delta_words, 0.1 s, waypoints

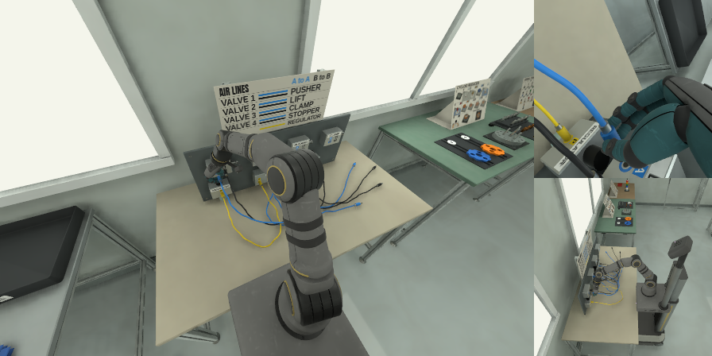R -200 529 507, 7 91 41, -89 24 -38, 9, tips 12 27 104, 20 49 105, 6 48 105. Base. Camera 759, 0 72 69, 100 0 0

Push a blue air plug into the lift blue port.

R left 2 down 2 away 2 tipaway 0 close 9t501515495i498492497m499493497 B500501500
